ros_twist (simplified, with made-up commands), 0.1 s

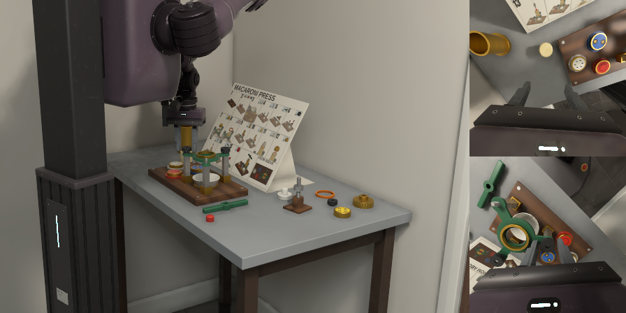R 335 66 133, 0 -1 -100, -47 88 -1, 38. L 455 282 161, 0 0 -100, -71 -71 0, 70. Base. Camera -909 -1163 630, 74 61 -29, 64 -76 2

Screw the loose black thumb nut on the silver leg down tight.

right_twist: {linear: {x: 0.004, y: 0.005, z: 0.009}, angular: {x: 0.00, y: 0.00, z: 1.99}}
right_gripper: {position: 0.038}
left_twist: {linear: {x: 0.000, y: 0.000, z: 0.000}, angular: {x: 0.00, y: 0.00, z: 0.00}}
left_gripper: {position: 0.070}
cmd_vel: {linear: {x: 0.000, y: 0.000}, angular: {z: 0.00}}
